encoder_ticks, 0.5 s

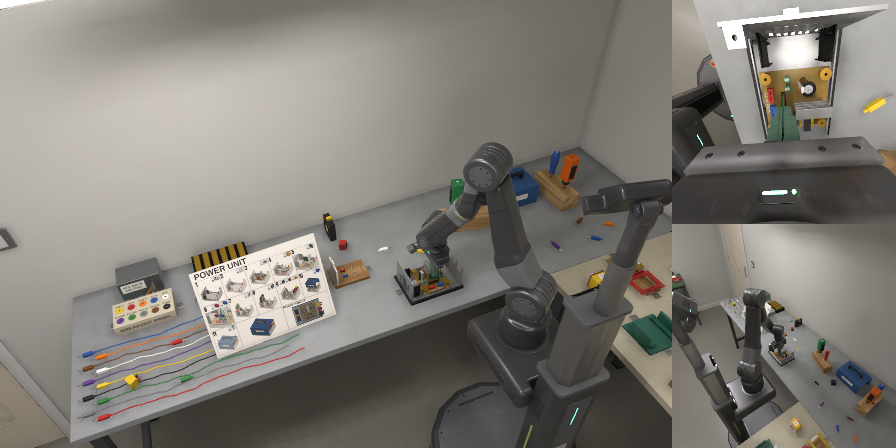R joints -35 31 115 1 33 125, 375 144 75, 0 1 -100, 100 0 0, 0. Torso joints 503. Base. Camera -724 793 1470, 71 -20 -67, -34 -94 -8
1648,2404,3357,2054,2426,3465,0,503,0,0,2048

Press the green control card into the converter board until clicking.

1648,2413,3361,2054,2410,3464,0,502,0,0,2048
